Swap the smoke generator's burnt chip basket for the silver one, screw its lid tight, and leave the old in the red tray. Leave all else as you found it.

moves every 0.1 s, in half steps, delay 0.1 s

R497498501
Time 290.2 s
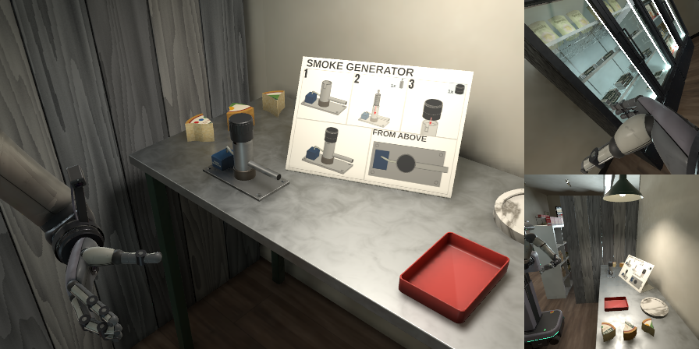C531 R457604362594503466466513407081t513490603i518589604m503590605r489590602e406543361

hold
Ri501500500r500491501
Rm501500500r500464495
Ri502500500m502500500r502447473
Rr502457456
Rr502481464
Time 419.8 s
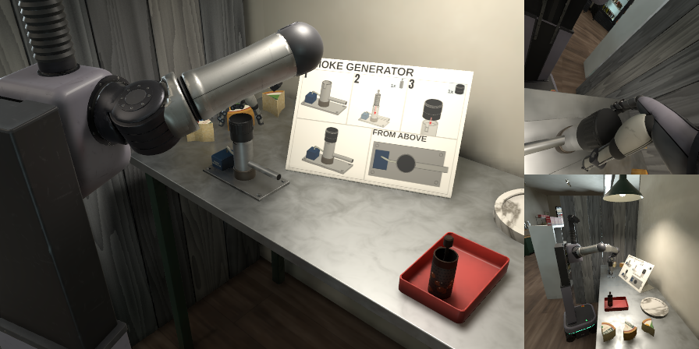C531 R480633538500600500400500508081t513490603i520588605m506589606r491534555e511569468

R492424492500494500500
R490428487500484500500
R488436482500472500500
R486444477498464499500
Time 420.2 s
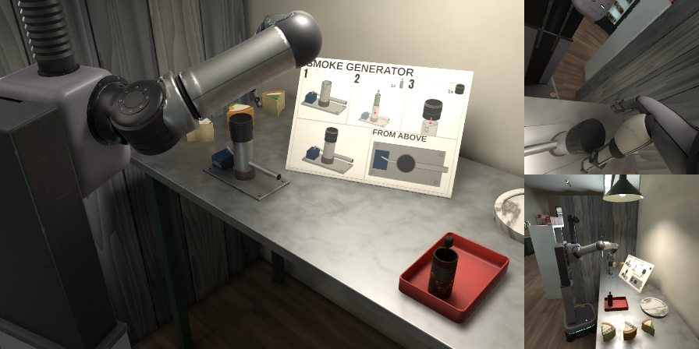C531 R479621536500600501400500501081t513490603i519588605m506589606r491534555e510564466

R483450473498458499500
R482452471500454500500
R481458472500456500500
R484466476500464500500
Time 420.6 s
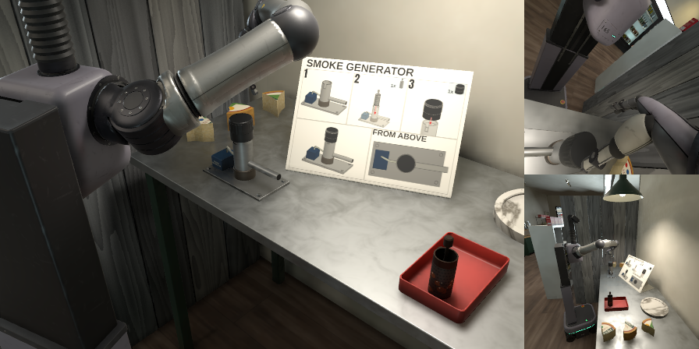C531 R477613531500600501403500476081t513490603i519588605m506589606r491534555e509561467

R488476482498476499500
R491484490500484500500
R495490496
hold
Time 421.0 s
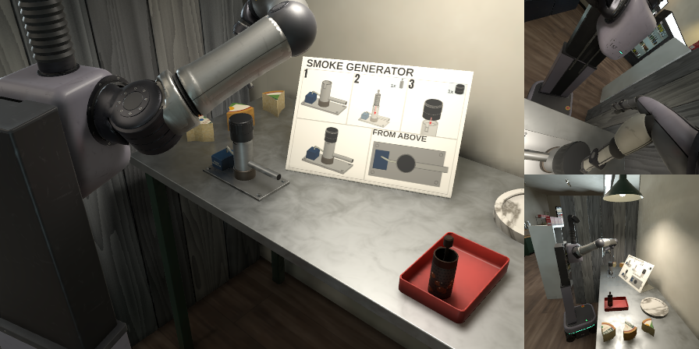C531 R476610529500600501406500465081t513490603i519588605m506589606r491534555e508560468

hold
hold
R496500498
hold
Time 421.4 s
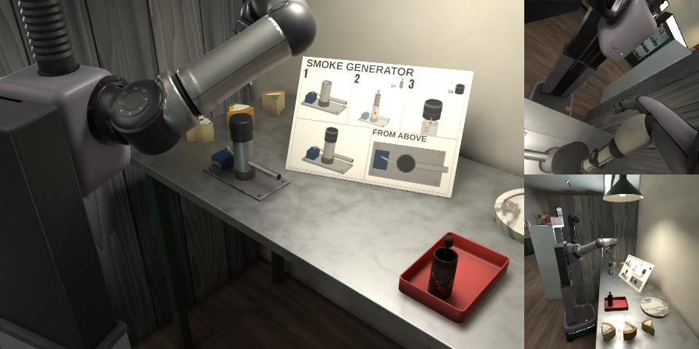C531 R476610529500600501407500464081t513490603i519588605m506589606r491534555e508560468

hold
hold
hold
hold
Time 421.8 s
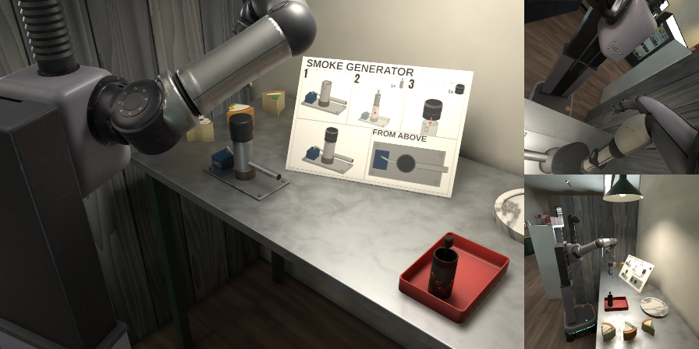C531 R476610529500600501407500464081t513490603i519588605m506589606r491534555e508560468

done
